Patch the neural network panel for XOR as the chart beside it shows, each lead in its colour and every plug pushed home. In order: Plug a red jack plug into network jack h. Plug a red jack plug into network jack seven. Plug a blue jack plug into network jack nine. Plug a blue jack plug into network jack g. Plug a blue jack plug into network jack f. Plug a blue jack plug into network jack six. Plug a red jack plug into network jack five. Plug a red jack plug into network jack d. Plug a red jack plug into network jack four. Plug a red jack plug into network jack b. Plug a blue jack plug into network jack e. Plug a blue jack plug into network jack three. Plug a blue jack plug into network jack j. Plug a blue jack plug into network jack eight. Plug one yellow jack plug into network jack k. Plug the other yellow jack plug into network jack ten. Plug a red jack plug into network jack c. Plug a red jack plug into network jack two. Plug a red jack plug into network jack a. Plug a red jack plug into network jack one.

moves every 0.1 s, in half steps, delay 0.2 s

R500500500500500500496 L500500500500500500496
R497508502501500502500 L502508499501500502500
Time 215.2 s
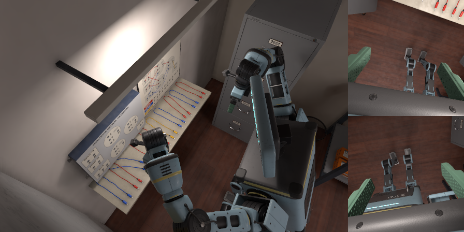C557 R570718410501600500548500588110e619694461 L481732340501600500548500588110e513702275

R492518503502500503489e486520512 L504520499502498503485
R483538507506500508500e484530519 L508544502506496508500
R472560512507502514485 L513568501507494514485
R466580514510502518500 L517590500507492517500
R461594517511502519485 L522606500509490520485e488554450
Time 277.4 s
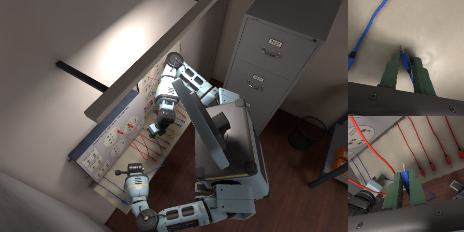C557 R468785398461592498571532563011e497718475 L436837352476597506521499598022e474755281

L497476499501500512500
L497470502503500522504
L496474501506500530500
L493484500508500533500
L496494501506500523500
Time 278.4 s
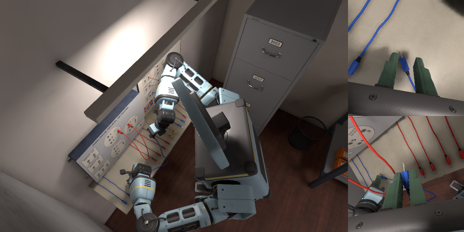C557 R468785398461592498571532563011e497718475 L434830352453588510521500598026e475752276

hold
hold
hold
L503506501500482500500
L504510499500462500497
L506518501500444500500
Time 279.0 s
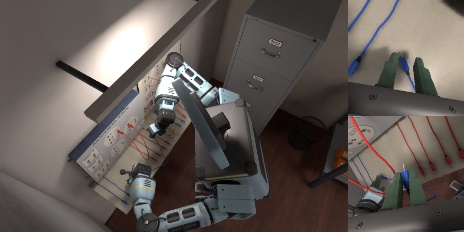C557 R468785398461592498571532563011e497718475 L434830352453588510521500598026e475752276

L506522501500436500500
L508530502500452500500
L507532500500472500500
L506526501
L504516502500498500477
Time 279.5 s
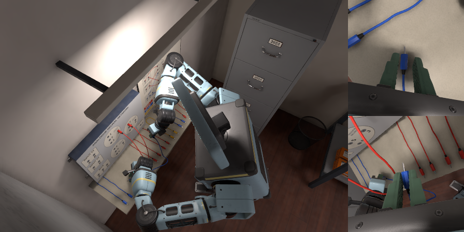C557 R468785398461592498571532563011e497718475 L436835352454588489477500597023e473758287

hold
hold
L500502500
hold
hold
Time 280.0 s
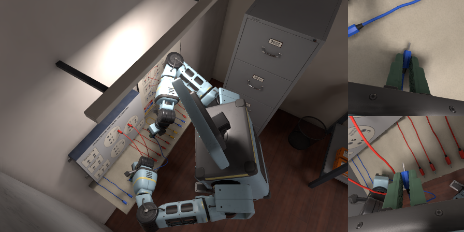C557 R468785398461592498571532563011e497718475 L437838353454588487472500596012e473761289

hold
hold
hold
hold
L497494499
L496484498
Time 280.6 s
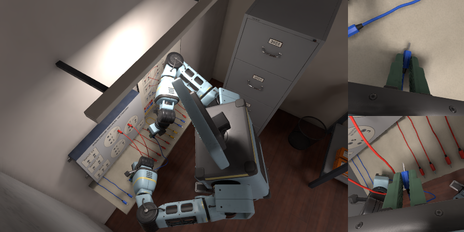C557 R468785398461592498571532563011e497718475 L437838353454588487472500596011e473761289

R504498495 L497470492
R509494492500498500500 L505456487
R517490486501498497500 L521444481502502499500
R520492484502496496500 L534436475502504496500
R517506493509490492500e493488483 L545426477500508490500
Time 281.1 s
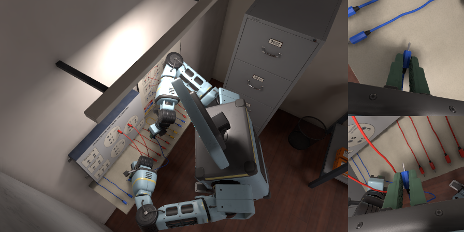C557 R469784397461592498571531563011e497718474 L437831351454588487472499596011e473758286

R509520506517482486500 L548420482501516484500e508444456
R497534524521480485500 L535416491504526481500
R487538531521482488500 L512418499502534479500
R481522525510494500500 L480430502500542486500
R479500515495506513500 L448448502499548496500
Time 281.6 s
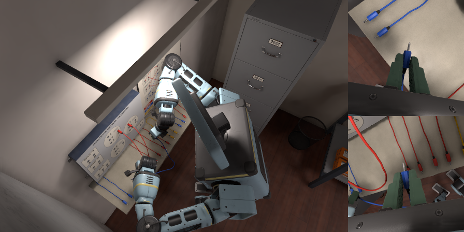C557 R471788398470595505564516575011e495717470 L447810346464593496488499599011e475745274

R472486509484512526500 L421470508501552504500
R461480510478508532500 L405488521503552512500
R446488517478496532500 L405502538504548517500
R437500529483486529500e542534558 L411508551504544517500
R439506532487484523500e543534555 L426510551505536514500
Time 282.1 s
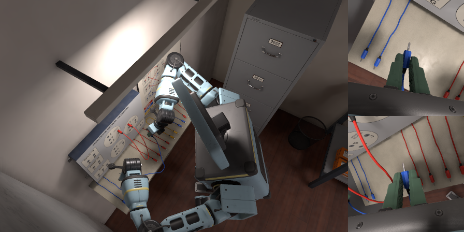C557 R463787402454589498562534570011e498720477 L429801349465593513532499595011e477740270

R449506528491486518500e534528539 L445510543505524511500
R466504518495492513500e521522524 L464508529506514508500
R482502510496496508500 L481504515503506505500
R492500503 L492502506
hold
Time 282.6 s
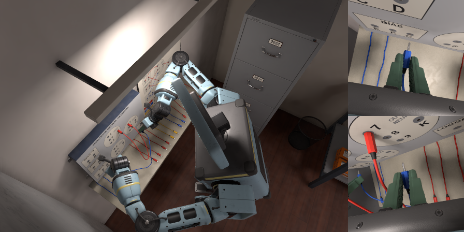C557 R450789409440579484547550572011e507728489 L414803359460588526554500584011e474745278

hold
hold
L496516505
L491532508
L490544510
L491540508
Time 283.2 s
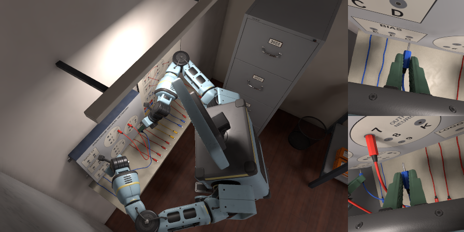C557 R450789409440578483547551572011e508729489 L413804360460588526554500584011e474746280

L490528507
L490512507
L490504507
L490500507
hold
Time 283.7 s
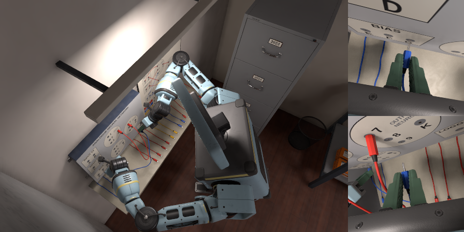C557 R450789409440578483547551572011e508729489 L410813362460588526554500584011e473751284

L495498503
hold
hold
L492500506
L487500509
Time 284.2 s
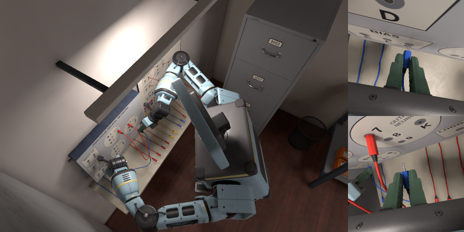C557 R450789409440578483547551572011e508729489 L409813363460588526554500584011e473751285

L482500512
L480500514
L482502512
hold
L495500503
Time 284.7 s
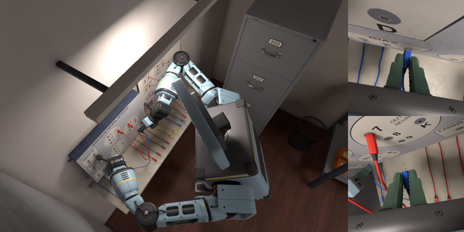C557 R450789409440578483547551572011e508729489 L407813364461588525554500584011e472751288

L502500499
L504500499
L504500499
L504500499502502499500
hold
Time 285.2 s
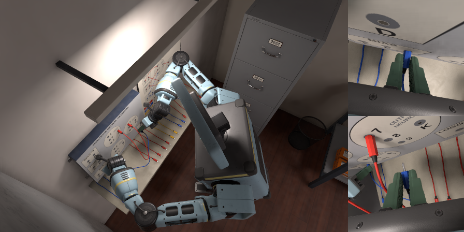C557 R449789409440578483547551572011e508729489 L407813365460588526554500584011e472751288

hold
L500500500500500500500
hold
hold
hold
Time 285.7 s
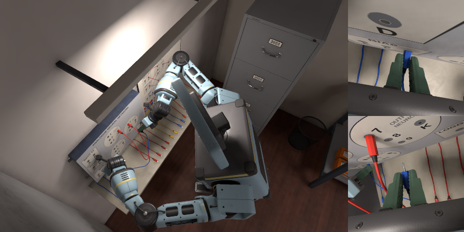C557 R450789409440578483547551572011e508729489 L407813364460588527554499584011e472752287

L502500499500500500511
hold
hold
hold
hold
L503494498
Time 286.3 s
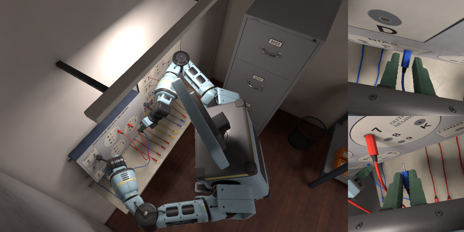C557 R450789409440578483547551572011e508729489 L407813364460588527554499584022e472752287

L509486496499500498500
R501500504 L516476489
R501502509 L523468484
R501504519 L529468475
R499506527 L535474469
R500506529 L530484470500500500500
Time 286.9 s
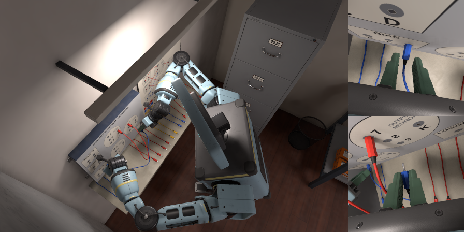C557 R450789410440578483547551572011e509729490 L410808362460588526554499584022e473749283

R500504524 L521494478
R500502514 L511500488500500500500
hold
hold
R500500500
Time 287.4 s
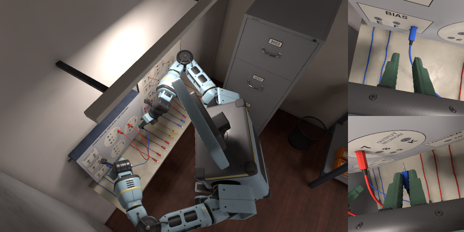C557 R450790416440578483547551572011e514731494 L417804356460588526554500584022e475746274

hold
R488504493
R477508484
R463514474499498498500
R458516471
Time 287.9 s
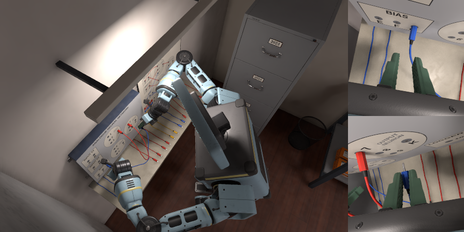C557 R448791415440578483547551572011e513731494 L417804356460588526554500584022e475746274

R464522476e466502475
R476528490497500499500e480508485
R486522500e492510496
R489510505e497506499
R488502508e502500499
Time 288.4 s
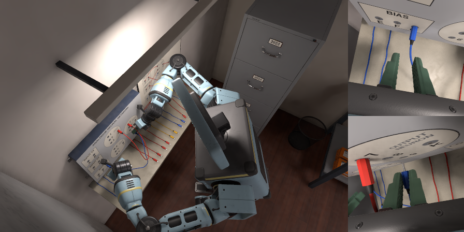C557 R440797410441579482547551572011e504732487 L417804356460588526554499584022e475746274

R490500507
R493500505
hold
hold
R492500506
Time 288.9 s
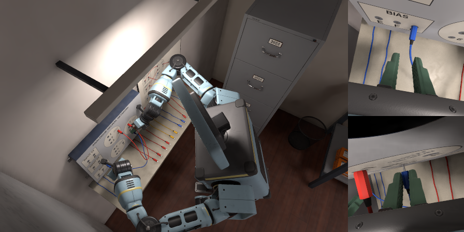C557 R437797411442579481547552572011e504733487 L417804356460588526554499584022e475746274

R487500509
R480500514
R479500515
R480500514
hold
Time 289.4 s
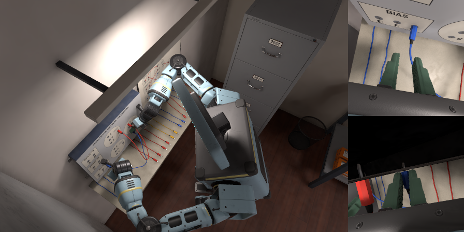C557 R436797412442579481547551572011e505733488 L417804356460588526554500584022e475746274

R495500503
R500500500
R502500499
hold
hold
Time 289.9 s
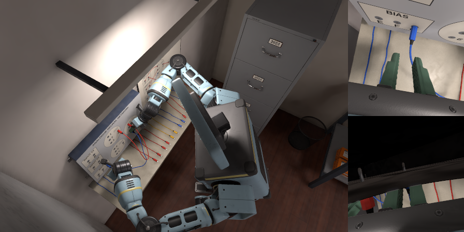C557 R435797413441579481547552572011e505733488 L417804356460588526554499584022e475746274

R502500499500500500510
hold
hold
hold
R500498500
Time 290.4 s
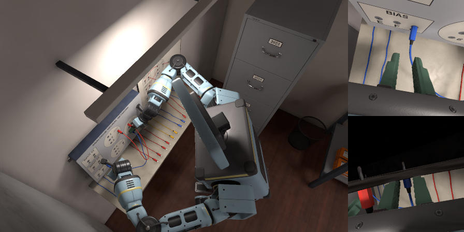C557 R436797412441579481547552572021e504733488 L417804356460588526554499584022e475746274

R504494502
R511488502 L502500499
R523480501502502499500 L505498497500498500500
R537472497502504496500 L509498492499496498500
R554468487503510491500e503468493 L519496485498490497500
R569470477504518485500 L530494477497486495500
